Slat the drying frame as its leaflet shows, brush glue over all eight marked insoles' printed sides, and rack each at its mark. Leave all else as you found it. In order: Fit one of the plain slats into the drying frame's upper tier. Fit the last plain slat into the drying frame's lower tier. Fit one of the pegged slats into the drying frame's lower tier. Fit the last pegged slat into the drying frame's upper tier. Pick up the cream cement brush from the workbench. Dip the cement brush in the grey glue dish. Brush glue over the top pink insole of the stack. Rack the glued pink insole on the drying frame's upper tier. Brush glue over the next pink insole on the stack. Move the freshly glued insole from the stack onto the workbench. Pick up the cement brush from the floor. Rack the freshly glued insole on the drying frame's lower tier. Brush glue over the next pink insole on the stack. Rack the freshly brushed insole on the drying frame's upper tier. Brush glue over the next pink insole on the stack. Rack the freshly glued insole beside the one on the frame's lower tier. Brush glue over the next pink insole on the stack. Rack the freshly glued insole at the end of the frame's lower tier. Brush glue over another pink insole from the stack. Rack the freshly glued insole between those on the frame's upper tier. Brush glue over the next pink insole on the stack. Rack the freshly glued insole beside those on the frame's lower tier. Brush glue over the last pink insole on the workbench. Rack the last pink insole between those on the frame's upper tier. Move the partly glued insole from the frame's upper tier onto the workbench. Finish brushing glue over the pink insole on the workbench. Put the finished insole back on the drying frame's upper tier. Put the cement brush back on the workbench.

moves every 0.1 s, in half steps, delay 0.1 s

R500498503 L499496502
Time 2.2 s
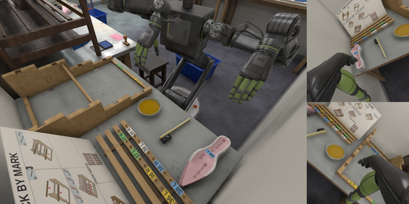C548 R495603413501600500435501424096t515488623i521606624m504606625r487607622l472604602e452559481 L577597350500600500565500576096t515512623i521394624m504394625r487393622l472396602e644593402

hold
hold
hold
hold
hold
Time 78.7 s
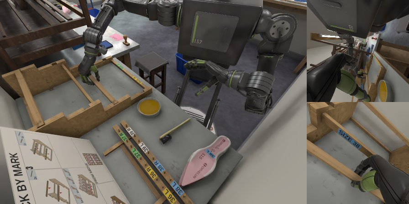C548 R421630406514599509427516433018t515529626i520562624m504562624r490540566l479539560e453559489 L538599367425564515522545414096t515512623i521394624m504394625r487393622l472396602e618633362

hold
hold
hold
hold
hold
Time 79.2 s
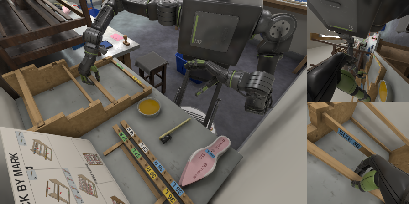C548 R421630406514599509427516433018t515529626i520562624m504562624r490540566l479539560e453559489 L538599367425564515522545414096t515512623i521394624m504394625r487393622l472396602e618633362

hold
hold
hold
hold
hold
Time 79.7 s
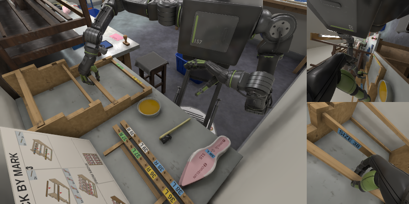C548 R421630406514599509427516433018t515529626i520562624m504562624r490540566l479539560e453559489 L538599367425564515522545414096t515512623i521394624m504394625r487393622l472396602e618633362

hold
Rt498487499i500506499m500507499
Rt499487499i499506500m501506499
R501498498t500487498i498506499m501506498
Rt499491498i500509500m500509500
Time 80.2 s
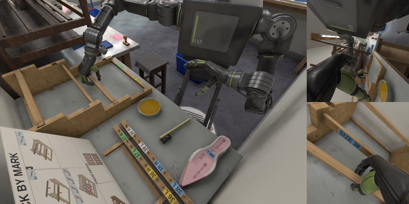C548 R421630406514599509427516433035t514518625i519568624m505568622r490540566l479539560e453559489 L538599367425564515522546414096t515512623i521394624m504394625r487393622l472396602e618633362

Rt499501499i501507501m499507502
Rt499505500i502505502m499505503
Rt500507500i501501501
hold
Rt500503500
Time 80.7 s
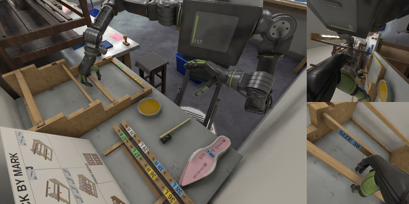C548 R421630406514599509427516433039t514521624i521574625m504575625r490540566l479539560e453559489 L538599367425564515522545414096t515512623i521394624m504394625r487393622l472396602e618633362

hold
Rt500501500
hold
hold
R503486500497502503500
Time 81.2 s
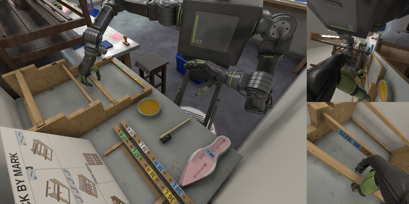C548 R421631406514599509427516433037t514522624i521574625m504574625r490540566l479539560e453559489 L538599367425564515522545414096t515512623i521394624m504394625r487393622l472396602e618633362

R504472501495502509500
R504458501492502515500e517504526
R504452501490504518500
R506460502491504513500
R504472501495502509500
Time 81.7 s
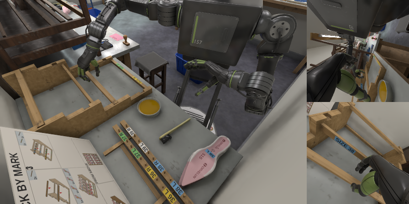C548 R421621406502600501424502435037t514522624i521574625m504574625r490540566l479539560e457560495 L538599367425564515522545414096t515512623i521394624m504394625r487393622l472396602e618633362

hold
R501494498499500502500
hold
hold
hold
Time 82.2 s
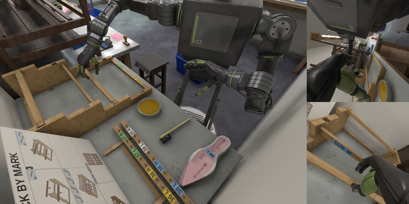C548 R421619406500600500424500435037t514522624i521574625m504574625r490540566l479539560e458560496 L538599367425564515522545414096t515512623i521394624m504394625r487393622l472396602e618633362

B497500499
B486500494
B472500487
B464500484
B467501486
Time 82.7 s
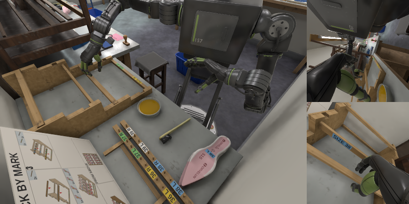C548 R425619420500600500422500438037t514522624i521574625m504574625r490540566l479539560e465560509 L540599377425564517519546413096t515512623i521394624m504394625r487393622l472396602e621634370

B479501491
hold
hold
hold
hold
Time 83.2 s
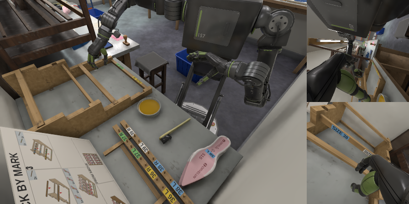C548 R427620425500600500421500439037t514522624i521574625m504574625r490540566l479539560e468560514 L542600381426564519518546413096t515512623i521394624m504394625r487393622l472396602e622633373

hold
hold
hold
hold
hold
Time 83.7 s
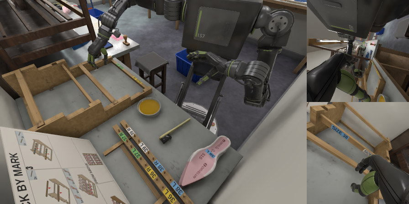C548 R428619427500600500421500439037t514522624i521574625m504574625r490540566l479539560e469560515 L543599382426564518518545413096t515512623i521394624m504394625r487393622l472396602e622633373

R508498485t501502500i502500500m502499500
R517496472t501503500i503497500m502496500
R529496448
R540496426i501496500m501496500
R547494413t501499500i500499500m500500501
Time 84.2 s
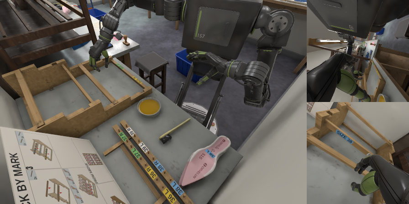C548 R433619416500600499421500439031t514525624i524571625m506571625r490540566l479539560e462560507 L542599382426564518518545413096t515512623i521394624m504394625r487393622l472396602e622633373

R549494407t501506499i500498500m500498500r500500499l500500499
R550494406t501500500i500498500m500498500r500501500l501500500
R551496409501500498500t501507499i500497500m500496499r500500499l500500499
R551494409t500498500i500499500m500499500r500500501l500500501
R551494409e469500393
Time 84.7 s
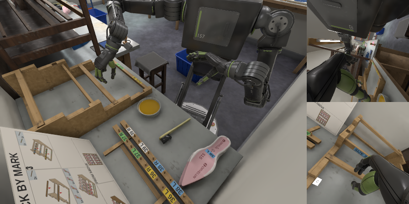C548 R447618391500600500421500439024t516529624i524568625m506568625r490540565l479539559e449562481 L542599382426564518518545413096t515512623i521394624m504394625r487393622l472396602e622633373

R551494409t499496501
R552492407
R552494407
R551496409l500500499
R548500409e511498396
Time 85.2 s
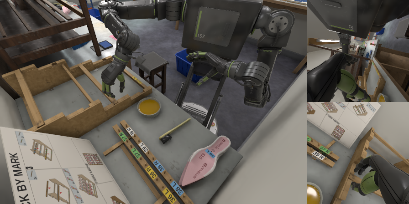C548 R460617365500600500421500439028t515525625i524568625m506568625r490540566l478539560e447563450 L542599382426564518518546413096t515512623i521394624m504394625r487393622l472396602e622633373

R546502408
R545508406
R545514406500498500500
R542518406
R541520408
